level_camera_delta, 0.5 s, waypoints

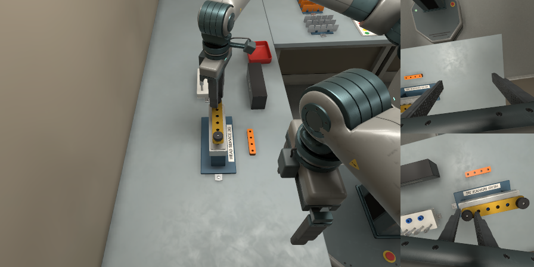R 19 587 581, 0 100 0, -38 0 -93, 36. L 146 483 202, 0 100 0, -1 0 -100, 128. Base. Camera 729, -4 79 61, 100 5 0

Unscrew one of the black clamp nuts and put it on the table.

R500500500500648500500 L500500500500500500500 B500500500
